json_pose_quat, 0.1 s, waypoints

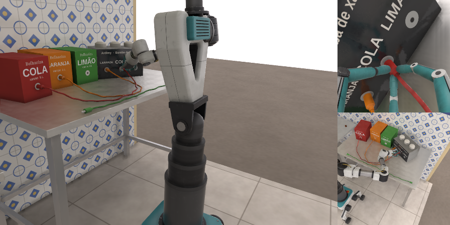R 713 -526 884, 74 -40 -55, -48 26 -84, 10, tips 0 -13 197, 10 6 199, -8 5 199. Base. Camera -330 768 1178, 45 -83 -33, -87 -49 4
{"arm": {"position": [0.713, -0.526, 0.884], "rotation": [0.245, -0.452, 0.754, -0.409], "gripper": 0.010, "thumb": [0.000, -0.013, 0.197], "index": [0.010, 0.006, 0.199], "middle": [-0.008, 0.005, 0.199]}, "base": [0.000, 0.000, 0.000]}

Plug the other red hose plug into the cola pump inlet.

{"arm": {"position": [0.723, -0.532, 0.886], "rotation": [0.245, -0.451, 0.754, -0.410], "gripper": 0.000, "thumb": [0.000, -0.008, 0.196], "index": [-0.004, -0.002, 0.193], "middle": [0.006, -0.003, 0.193]}}
